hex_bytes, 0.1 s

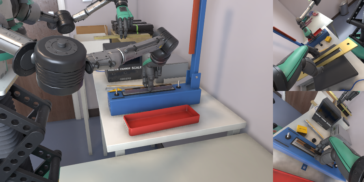R 44 321 733, -1 100 0, -24 0 97, 10, tips 15 36 124, 24 60 125, 6 60 124, -9 40 61, -21 39 55. L -74 185 1071, 0 100 0, -26 0 97, 34, tips 16 -24 124, 24 -72 126, 6 -73 125, -11 -43 56, -22 -42 51. Base. Camera 406, -1 42 91, 100 1 0

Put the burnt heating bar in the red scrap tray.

7FC7FD7DF800800800FFF8008008008008008008008008008017FF7EF7FF8077F3800800800800800800CCC800800800800800800800800800800800800800800800800800800
